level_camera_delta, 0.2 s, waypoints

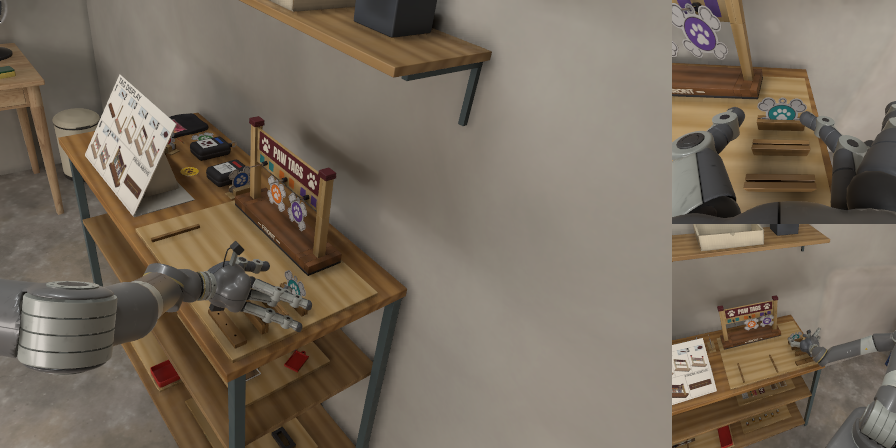R -55 832 954, 76 35 55, 59 0 -81, 76, tips 0 -67 176, 30 126 155, 0 32 178, -30 124 158. Base. Camera 937, 6 57 82, 99 -10 0

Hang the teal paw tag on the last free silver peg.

R506518490499500501499t500500500i500500501m500500500r500502498 B500500500
